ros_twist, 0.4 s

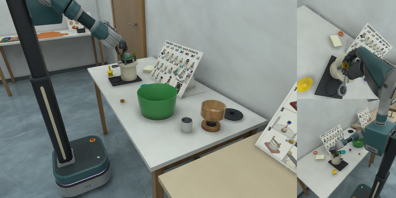R 457 112 940, -1 -1 -100, 98 -20 -1, 17, tips 14 31 124, 24 63 126, 5 64 125, -10 43 56, -22 42 51. Base. Camera 29 -1288 1333, 36 80 -48, 90 -43 -4

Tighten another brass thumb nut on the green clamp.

twist: {linear: {x: -0.001, y: 0.001, z: 0.000}, angular: {x: 0.00, y: -0.01, z: -0.22}}
gripper: {position: 0.003}
thumb: {thumb_x: 0.000, thumb_y: 0.000, thumb_z: 0.000}
index: {index_x: 0.000, index_y: 0.000, index_z: 0.000}
middle: {middle_x: 0.000, middle_y: 0.000, middle_z: 0.000}
ring: {ring_x: 0.000, ring_y: 0.000, ring_z: 0.000}
little: {little_x: 0.000, little_y: 0.000, little_z: 0.000}
cmd_vel: {linear: {x: 0.000, y: 0.000}, angular: {z: 0.000}}
